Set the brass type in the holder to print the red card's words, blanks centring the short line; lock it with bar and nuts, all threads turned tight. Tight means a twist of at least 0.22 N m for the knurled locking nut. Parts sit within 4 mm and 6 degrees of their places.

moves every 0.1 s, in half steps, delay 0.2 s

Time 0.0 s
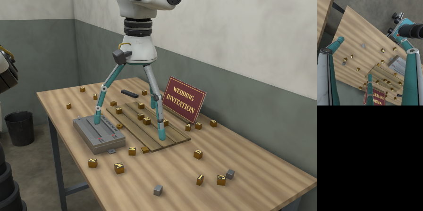C524 R490574394500600500439500579175t500404700i583548700m417548700e431486328

R496498500
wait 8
R498504501
R498538501t500506500i495497500m505497500
R498574501t500512500i490494500m510494500
R497572499t500512500i490494500m510494500
R497546502t500511500i491495500m509495500
Rt500511500i490495500m510495500
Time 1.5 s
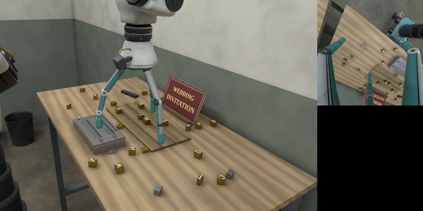C524 R490578394500600500439500579166t500411700i578545700m422545700e433488327

Rt500511500i491495500m509495500
Rt500511500i491495500m509495500
Rt500511500i491494500m509494500
Rt500511500i491494500m509494500
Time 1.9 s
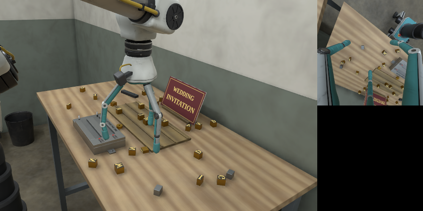C524 R490584394500600500439500579136t500426700i565538700m435538700e435489327

Rt500511500i490494500m510494500
R496494500t500511500i490495500m510495500
Rt500511500i490495500m510495500
Rt500511500i490494500m510494500
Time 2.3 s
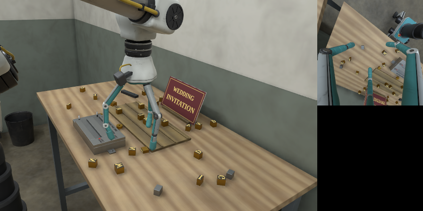C524 R490585394500600500439500579109t500440700i553531700m447531700e435489327

Rt500512500i490494500m510494500
Rt500512500i490494500m510494500
Rt500512500i490494500m510494500
Rt500512500i489494500m511494500
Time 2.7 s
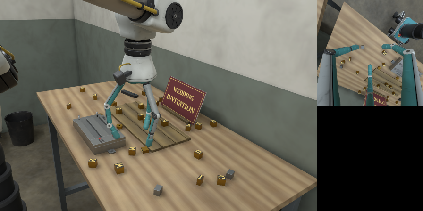C524 R489584394500600500439500579080t500455700i541523700m459523700e435489327

Rt500513500i489494500m511494500
Rt500506500i489494500m511494500
Rt500505500i495497500m505497500
Ri499499499m501499499e507498496
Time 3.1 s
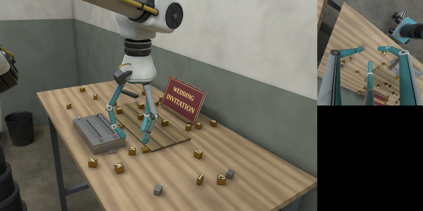C524 R489584394500600500439500579049t500471700i528516700m472516700e435489327

R497500502t500508498i494496498m506496498e508492495
Rt500501500i498499500m502499500e513488494
Rt500499500e513486494
Re515484493
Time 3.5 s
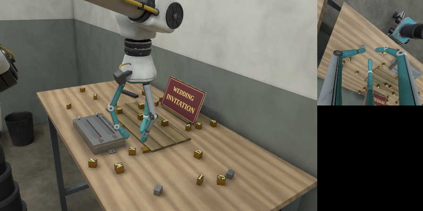C524 R489584394500600500439500579035t500477699i521512699m479512699e435488327

Re517480494
Re519476493
Re520474494
Re523472495
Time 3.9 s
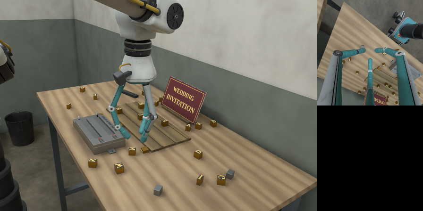C524 R489584395500600500439500579034t500477699i520512700m480512700e438485327

Re523470495
Re525470494
Re526470496
Re526470496
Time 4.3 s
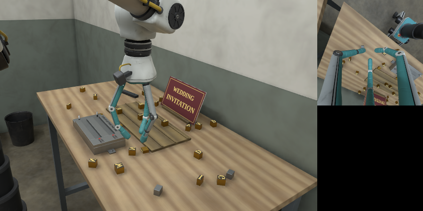C524 R489584395500600500439500579034t500477699i520512700m480512700e441480327

Re527470497
Re527470497
Re527470497
Re527472497
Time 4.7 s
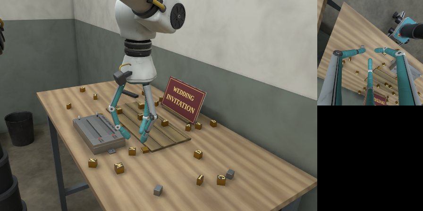C524 R489584394500600500439500579034t500477699i520512700m480512700e445474327

Re525472498
Re525476498
Re525476498
Re525478498
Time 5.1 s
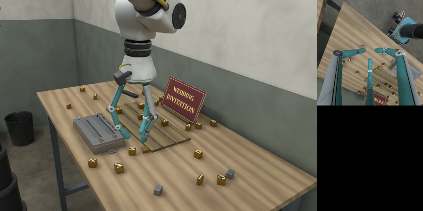C524 R489584394500600500439500579034t500477699i520512700m480512700e450469327

Re525478498
Re525480498
R497496499e522480498
Re522482498
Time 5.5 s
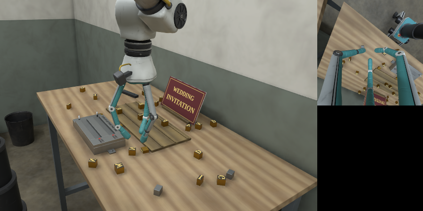C524 R489584394500600500439500579034t500477699i520512700m480512700e454465327

Re519486497
Re515490498
Re512494497
R497496502e508494497
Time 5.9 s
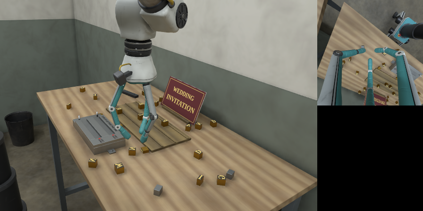C524 R490584394500600500439500579034t500477699i520512700m480512700e458462327

Re508496497
hold
hold
hold
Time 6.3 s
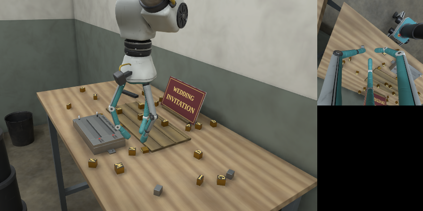C524 R489584394500600500439500579034t500477699i520512700m480512700e460461327

hold
hold
B502504503
B505513509
B509524516
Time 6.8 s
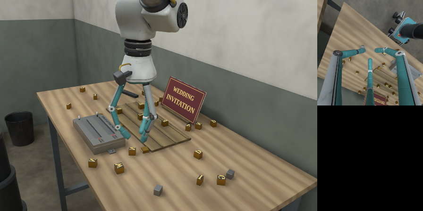C524 R489584394500600500439500579034t500477699i520512700m480512700e461460327

B514536523
B518545530
B520554535
B522559540
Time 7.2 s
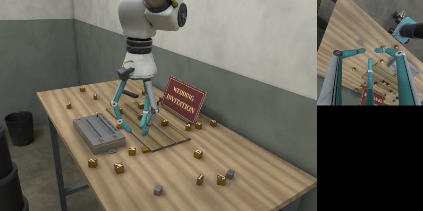C524 R489585407500600501436499577034t500477699i520512700m480512700e463460340

B524563543
B524564544
B524564544
B523562543
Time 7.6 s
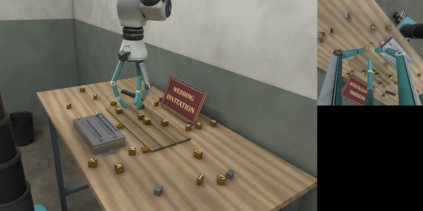C524 R482584446500600500428500569034t500477699i520512700m480512700e464460376

B522558540
B520552536
B517544530
B514535524
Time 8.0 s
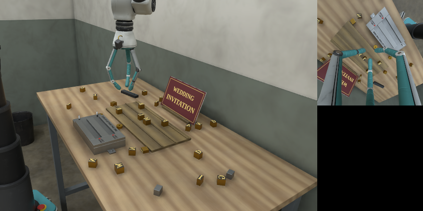C524 R470584487500600500420500560034t500477699i520512700m480512700e461460414

B510525517
B505514510
hold
hold
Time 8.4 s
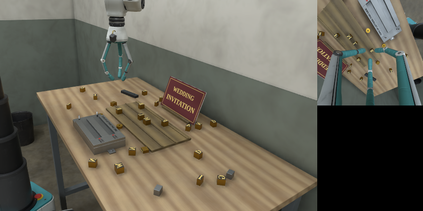C524 R461584511500600499416500554034t500477699i520512700m480512700e457460437

hold
hold
hold
hold
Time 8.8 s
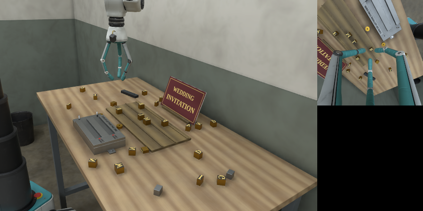C524 R461584511500600500416500554034t500477699i520512700m480512700e457460438

hold
hold
hold
hold
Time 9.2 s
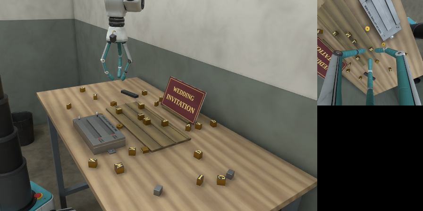C524 R461584512500600500416500554034t500477699i520512700m480512700e457460439

hold
R496498500
R490498499501502502500
R483500499503506505500
R472504497506512513500e493494493
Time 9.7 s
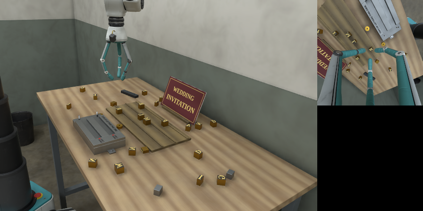C524 R461584512500600500416500554034t500477699i520512700m480512700e457460439

R463506495509518518500e489488486
R458506494511526521500e485484484
R456504495515534524500e481482477
R457502496517544527500e477482472
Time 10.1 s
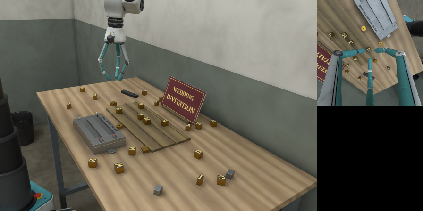C524 R457585511494600502419494558034t500477699i520512700m480512700e456459438

R467500497521554525500e472480468
R485500495522564524500e468480464
R505500490522572519500e464480459
R529502479521580515500e460482456
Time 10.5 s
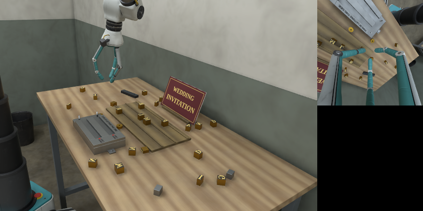C524 R450585512482597516438476575034t500477699i520512700m480512700e451455434

R550504466518586510500e457484451
R569510444515592505500e456486452
R583516421510594501500e452490447
R588522397505596497500e452492447
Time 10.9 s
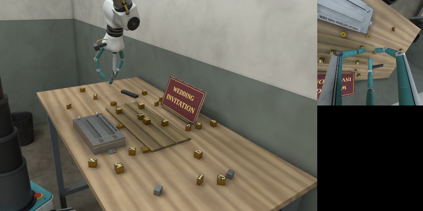C524 R453586510483593532472464589034t500477699i520512700m480512700e447452429

R585526373498594494500
R574530356493590493500
R561532345489584493500
R544532346487576494500
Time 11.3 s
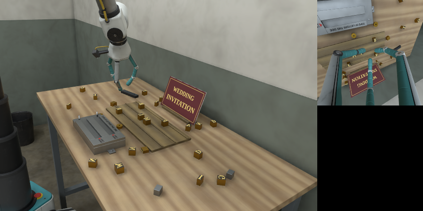C524 R468589497502591540519460590034t500477699i520512700m480512700e439449422

R529528356486566497500
R515524374486554497500
R505518400487540499500e478504481
R498512430490528499500e486504485
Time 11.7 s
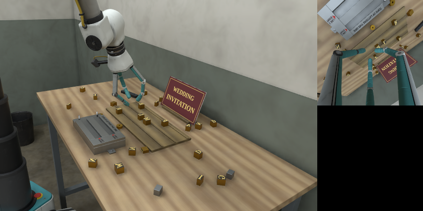C524 R478594472520593530555464576034t500477699i520512700m480512700e432449415

R496506460e492504491
Re501504497
hold
hold
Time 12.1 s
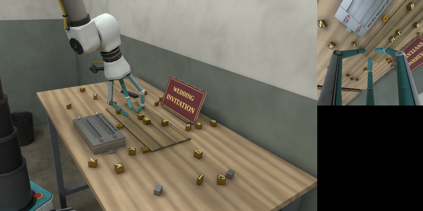C524 R480597457525595521568467566034t500477699i520512700m480512700e429448412

R498498501
hold
hold
R503498498500502500500
R512498492499506498500
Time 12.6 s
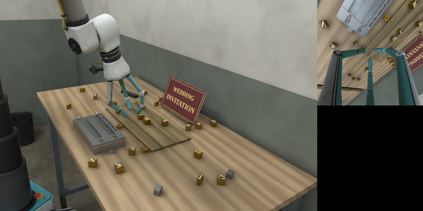C524 R480597456526595520568468565034t500477699i520512700m480512700e429448412

R527498483498514497500
R541498472500522496500
R557498459498530494500
R570496446497536492500
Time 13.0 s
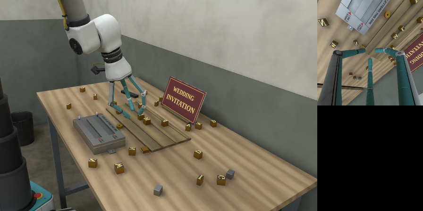C524 R482597455527595518571468563034t500477699i520512700m480512700e429448412

R581496430496544493500e512518497
R589494417495550492500e512522497
R591494404496556490500e514524496
R590494391496562490500e515526498
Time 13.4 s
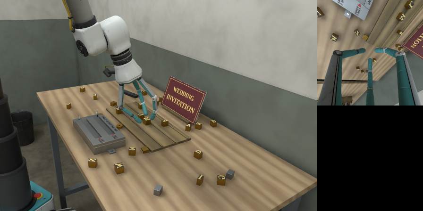C524 R494597445533594511581466548034t500477699i520512700m480512700e430450412

R586492379496570490500e518528498
R578490372497574492500e518530498
R567490367496578493500e519530500
R551492368500580496500e520528502
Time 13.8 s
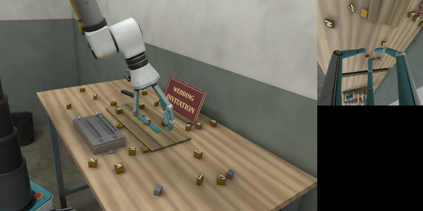C524 R509596427539592497591462518034t500477699i520512700m480512700e431453412

R537496372501582497500e523532502
R521498380504582500500e523532502
R505502392507582503500e524532504
R490506407510582505500e525532506
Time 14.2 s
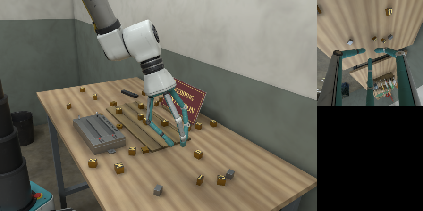C524 R518596404536591481589461478034t500477699i520512700m480512700e433456411

R479508426513580506500
R471512447519578507500
R467514467521574508500
R467516485523568509500e521532508
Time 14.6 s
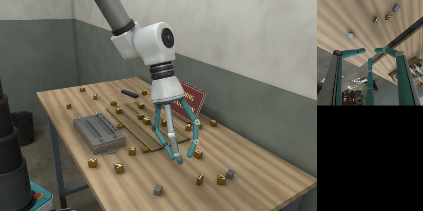C524 R516597389523594473571465439034t500477699i520512700m480512700e435460411

R468516502524562508500e524532508
R471516518525556510500e523530509
R474514526526550507500e520530506
R480510532526544507500e518530505
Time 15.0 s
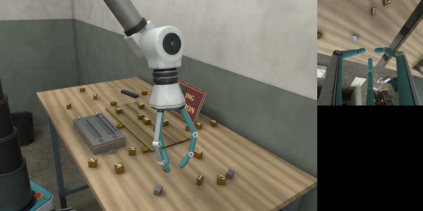C524 R511600386509598480545478413034t500477699i520512700m480512700e437463412

R485508536523538507500e517530504
R489504535520532506500e514528503
R493502533517524504500e517526504
R493502526514518503500
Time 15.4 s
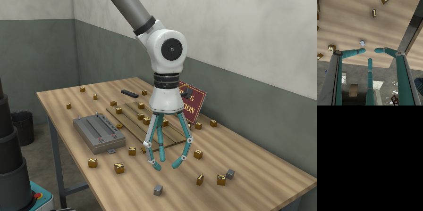C524 R507603391502600492523492403034t500477699i520512700m480512700e439465412

R495500518510512501500
hold
hold
hold
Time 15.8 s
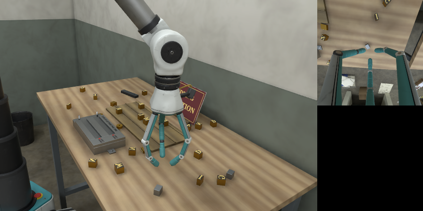C524 R507603396500600500513500401034t500477699i520512700m480512700e440466413

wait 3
R497496502
hold
hold
R495520503
R495544503
R496574505
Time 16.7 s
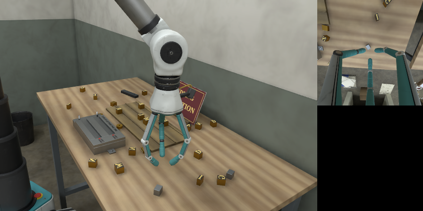C524 R507603396500600500512500401034t500477699i520512700m480512700e439466412

R499590506498500501500
R498588504
R498572504
R497544502
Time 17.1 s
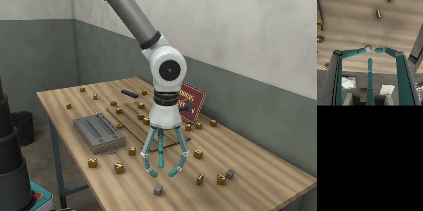C524 R506615396500600500512500401034t500477699i520512700m480512700e443472414

R497520502
hold
hold
hold
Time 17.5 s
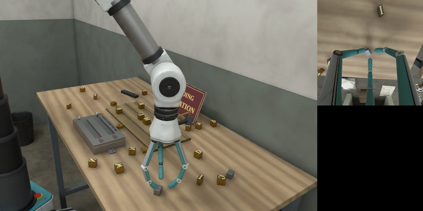C524 R507623396500600500512500401034t500477699i520512700m480512700e447479416

R496508500
R496516500500502500500
R496524500
R497524502
R497520502
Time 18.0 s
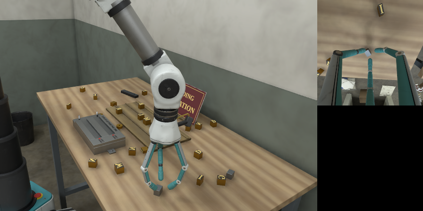C524 R506624396500600500512500401034t500477699i520512700m480512700e448481417

R495514503t500503500i498498500m502498500
R497506502t500508500i493496500m507496500
Rt500512500i489494500m511494500
Rt500503500i498499500m502499500
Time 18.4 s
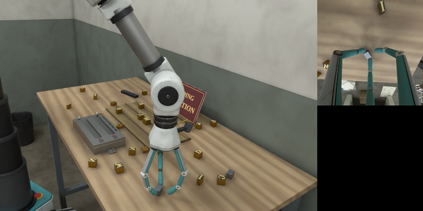C524 R506628396500600500511500401033t500477699i520511700m480511700e450484418

Rt500503498i497498498m505495497
Rt500505497i496497497m508491495
R495494503
R495474503t500509498i494497498m509491497
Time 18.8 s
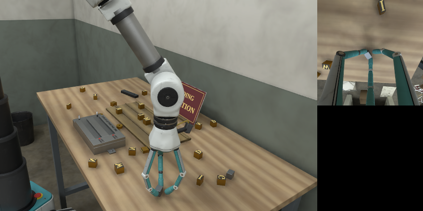C524 R506629396500600500511500401023t500482700i513508699m484511700e450484418

R495452503500496500500m508491497
R493428507500480500500m507490497
R486416516498458501500m507489497
R469416544498428504500
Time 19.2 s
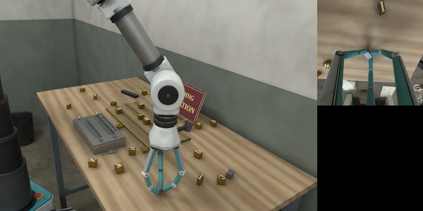C524 R506626396500600500512500401016t500483699i506504696m486511699e449482418

R448424575499404506500
R431444603500388507500
R421464619501380509500
R417482626501378509500
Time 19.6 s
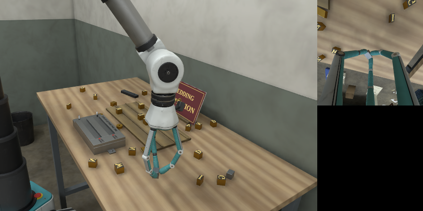C524 R503614401498600499542499409016t500483699i506504696m485511700e443471414

R416492629502378511500
R414498630503378512500
R414498630503380512500m507488497e506500506
R414498630506380513500
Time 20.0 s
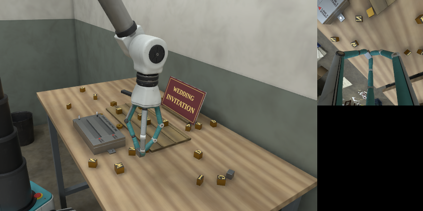C524 R490610420495600496589503455016t500483699i506504696m485511700e439461414

R414498630506380513500
R414500630509380514500
R414502626509382514500
R421506614509390514500
